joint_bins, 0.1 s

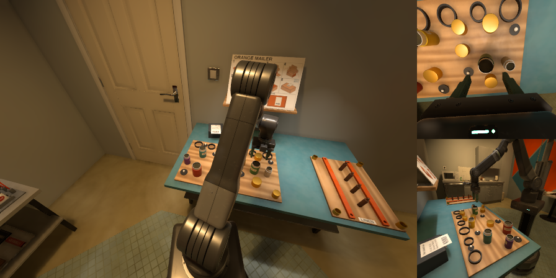R joints 29 48 81 0 52 -13, 496 -317 910, -1 1 -100, -28 -96 0, 72. Torso joints 489. Base. Camera -83 -5 1540, 76 -3 -65, -4 -100 0

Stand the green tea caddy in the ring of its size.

128 132 128 128 124 128 167 128 128 128 128
